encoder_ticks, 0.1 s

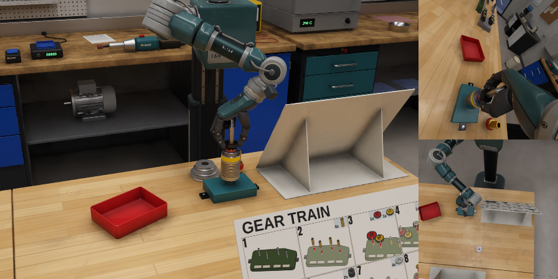R joints 107 14 -119 84 100 -103 164, 540 -79 1016, 1 0 -100, -19 -98 -1, 29, tips 15 24 124, 24 69 125, 6 68 124, -10 40 62, -21 40 56. Torso joints 736. Base. Camera 1737 -421 1583, -89 21 -41, 22 97 1
3266,2206,694,3007,3181,873,3915,29,15,24,124,24,69,125,6,68,124,-10,40,62,-21,40,56,736,0,0,2048

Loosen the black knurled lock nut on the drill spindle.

3306,2244,674,3145,3041,959,3732,15,16,41,120,23,62,123,6,64,123,-10,40,59,-21,41,54,736,0,0,2048
